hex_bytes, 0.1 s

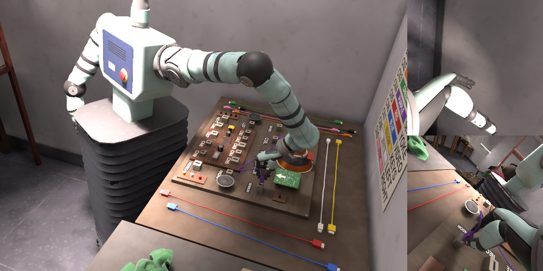R 225 738 851, -4 99 -10, -94 0 35, 3, tips 11 27 105, 13 49 106, 5 38 52. L -382 965 1451, 73 -35 59, 17 -74 -65, 81, tips 13 10 103, 18 -89 104, 3 -90 105. Base. Camera 1613, 2 56 82, 100 -4 0

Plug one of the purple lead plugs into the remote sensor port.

800800800800800800FFF800800800800800800800800800800800800800800800000800800800800800800800800800800800800
